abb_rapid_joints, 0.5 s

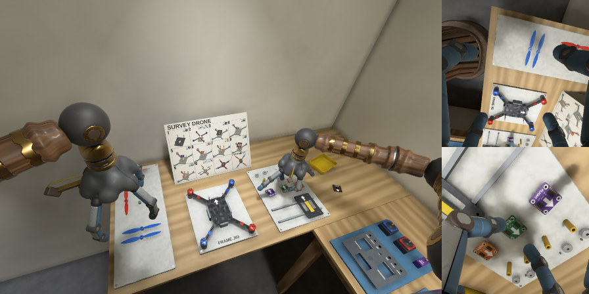R joints 70 73 -104 111 69 -83 44, 588 -374 61, 1 0 -100, 100 0 1, 45, tips 0 -33 177, 144 0 160, 0 32 177, -145 0 158. L joints 70 93 -83 134 97 -93 -58, 495 292 320, 0 0 -100, 54 84 0, 150, tips 0 85 179, 85 0 179, 0 -85 179, -85 0 179. Torso joints 430. Base. Camera 116 170 852, 68 -28 -68, -33 -94 6
T_ROB_R: MoveAbsJ [70.4,72.9,-104.2,110.6,68.5,-83.0,43.6], vmax, fine, tool0;
T_ROB_R: g_MoveTo 45.4;
T_ROB_R: Set_thumb [0.0,-32.5,177.5];
T_ROB_R: Set_index [143.6,0.0,159.5];
T_ROB_R: Set_middle [-0.1,32.5,177.1];
T_ROB_R: Set_ring [-145.4,0.0,158.0];
T_ROB_L: MoveAbsJ [69.6,93.2,-83.1,133.5,96.9,-92.8,-58.5], vmax, fine, tool0;
T_ROB_L: g_MoveTo 149.6;
T_ROB_L: Set_thumb [0.0,84.5,178.6];
T_ROB_L: Set_index [84.7,0.4,178.9];
T_ROB_L: Set_middle [0.0,-84.6,178.8];
T_ROB_L: Set_ring [-84.7,0.0,178.6];
Set_torso [429.9];
Set_base [0.0,0.0,0.0];

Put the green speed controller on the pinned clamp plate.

T_ROB_R: MoveAbsJ [71.1,73.0,-104.2,109.9,68.5,-82.8,42.4], vmax, fine, tool0;
T_ROB_R: g_MoveTo 52.9;
T_ROB_R: Set_thumb [0.0,-35.7,178.7];
T_ROB_R: Set_index [145.4,0.0,157.2];
T_ROB_R: Set_middle [-0.1,36.6,178.9];
T_ROB_R: Set_ring [-146.6,0.0,157.4];
T_ROB_L: g_MoveTo 150.0;
T_ROB_L: Set_thumb [0.0,84.8,178.6];
T_ROB_L: Set_index [85.1,0.4,178.9];
T_ROB_L: Set_middle [0.0,-85.0,178.8];
T_ROB_L: Set_ring [-85.0,0.0,178.5];
Set_base [0.1,0.2,0.0];
